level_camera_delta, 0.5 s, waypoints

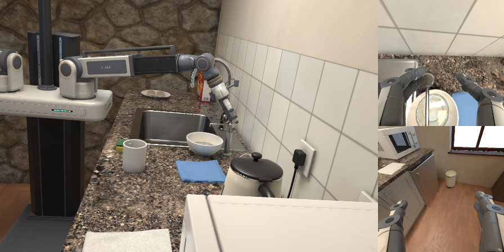R -762 335 785, 43 50 -75, -87 3 -48, 126, tips 0 -75 146, 12 74 147, -12 74 147. L 217 343 1187, 57 81 -12, 0 -14 -99, 61, tips 0 39 146, 12 -37 147, -12 -39 148. Camera 511, 4 32 95, 99 -11 0

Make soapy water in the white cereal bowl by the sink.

R501499501500500500500 L417484494501500515530t500514499i500484500m500486499
